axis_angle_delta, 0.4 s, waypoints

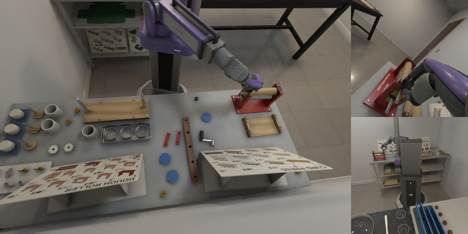R 340 519 1032, -7 23 -97, -25 94 24, 18, tips 15 30 122, 23 62 123, 6 63 122, -8 29 64, -17 31 57. Base. Camera 905 173 1705, -44 -1 -90, -16 99 7

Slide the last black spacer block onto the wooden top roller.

position: -0.1 0.0 -0.2; rotation: -0.29 0.93 0.23 6.1; gripper: 0.3; thumb: 0.2 2.2 -0.8; index: -0.2 -1.2 -0.4; middle: 0.0 -1.1 -0.4; ring: 0.0 0.0 -0.1; little: 0.1 0.0 0.1
base: 0.0 0.0 0.0
